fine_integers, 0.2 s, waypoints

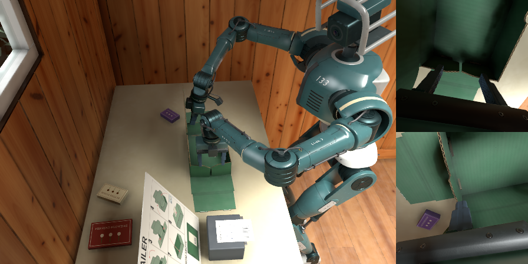R 543 -117 85, 21 1 -98, -4 100 0, 0. L 486 115 83, 0 0 -100, -100 -1 0, 74. Base. Camera 576 942 1023, -4 -73 -69, -100 7 -2
54331,-11661,8520,-539,29252,35,0,48593,11475,8256,22290,-22091,-10,7365,0,0,0

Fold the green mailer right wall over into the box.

50636,-23888,7858,-104,31264,2,0,48699,11449,6901,22352,-22102,127,7322,-44,6,-6
